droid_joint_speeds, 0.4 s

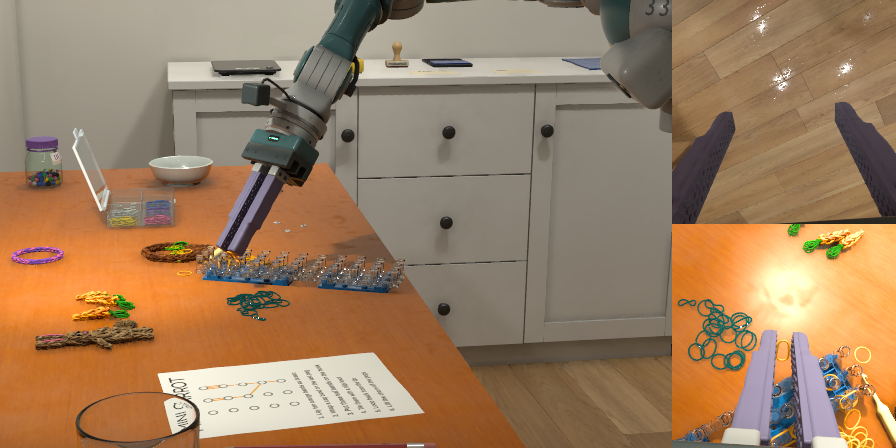R joints 91 47 -123 67 -108 29 49, 534 -353 54, 61 -10 -79, -17 -99 0, 11. L joints 53 49 -50 80 67 -92 134, 392 299 40, 4 -4 -100, -92 -38 -2, 80. Torso joints 477. Camera 1454 477 396, -78 -58 -25, -60 80 0

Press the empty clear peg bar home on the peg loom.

[0.03, 0.41, 0.04, 0.40, -0.16, -0.06, -0.14, 0.86, 0.00, 0.00, 0.00, 0.00, 0.00, 0.00, 0.00, 0.00, 0.000]
